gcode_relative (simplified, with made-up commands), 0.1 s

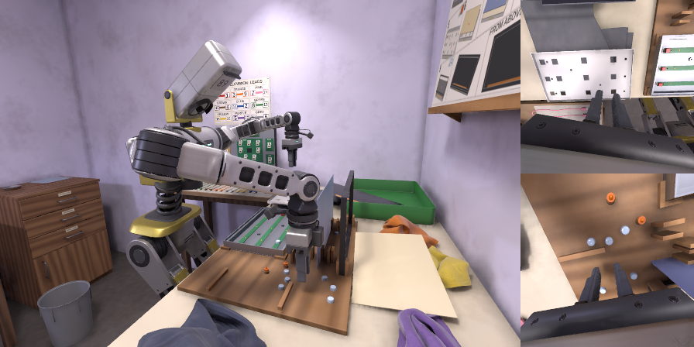R 484 -266 54, 1 0 -100, 10 99 1, 24. L 358 360 203, 0 0 -100, -36 -93 0, 18. Base. Camera 550 -805 401, -28 94 -20, 96 28 -4

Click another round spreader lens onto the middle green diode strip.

T1 G91 G1 X18.1 Y-8.6 Z-1.0 A0.1 B0.6 C-0.3 S24.5
